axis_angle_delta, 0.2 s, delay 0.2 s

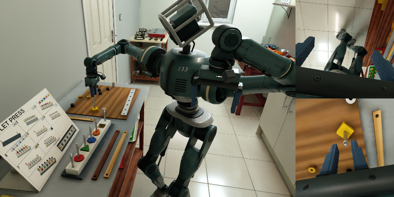R 313 -477 138, 1 1 -100, 81 58 1, 25. L 336 351 424, 0 0 -100, 50 -86 0, 110. Base. Camera 874 621 740, -61 -64 -47, -74 68 3

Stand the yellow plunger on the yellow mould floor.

right position: 0.2 -0.2 -1.0; rotation: -0.69 0.50 -0.52 0.1
left position: 0.0 0.0 0.0
base: 0.0 0.0 0.0
